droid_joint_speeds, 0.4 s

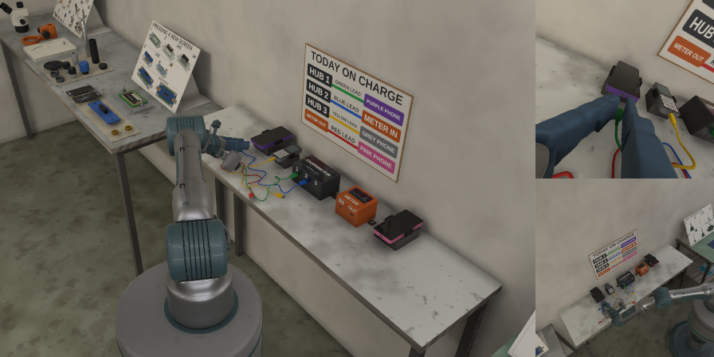R joints -77 79 53 -90 58 -61, 417 746 908, 91 20 -36, 26 -95 14, 10. Torso joints 255. Base. Camera -171 -862 2024, 31 74 -59, 92 -38 1

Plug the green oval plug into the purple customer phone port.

[0.07, 0.10, -0.21, 0.03, -0.06, -0.14, 0.94, 0.000, 0.000, 0.000, 0.000]
